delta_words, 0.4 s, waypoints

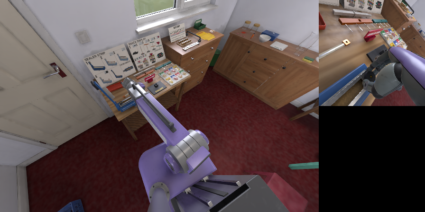R -177 742 644, 0 100 -1, 51 1 86, 18, tips 18 31 121, 23 64 122, 6 65 121, -8 29 71, -16 30 62. Base. Camera 831, 0 84 55, 100 0 0

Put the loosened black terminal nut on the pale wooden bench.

R right 2 up 1 near 1 ccw 52 tipleft 1 close 15t498517494i499494499m500493498r500498494l500501497 B500500500
